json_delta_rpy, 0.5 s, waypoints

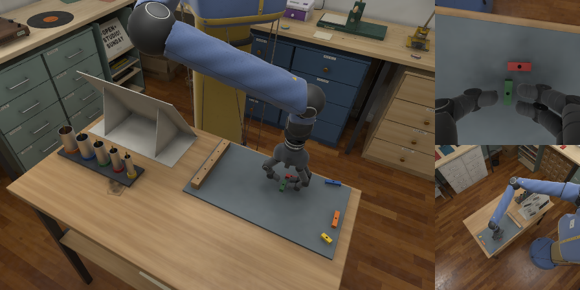R 749 -44 36, 0 0 -100, 65 76 0, 27, tips 0 -26 159, 15 24 160, -15 24 160. Base. Camera 1317 -474 853, -68 22 -70, 28 96 3

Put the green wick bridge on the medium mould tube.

{"arm": {"position": {"x": -0.2, "y": -0.4, "z": -20.9}, "rotation": {"roll": 0.0, "pitch": -0.1, "yaw": 0.0}, "grip": 0.18, "thumb": {"thumb_x": 0.0, "thumb_y": 0.2, "thumb_z": -0.1}, "index": {"index_x": 0.0, "index_y": -0.3, "index_z": 0.1}, "middle": {"middle_x": 0.0, "middle_y": -0.1, "middle_z": 0.1}}}
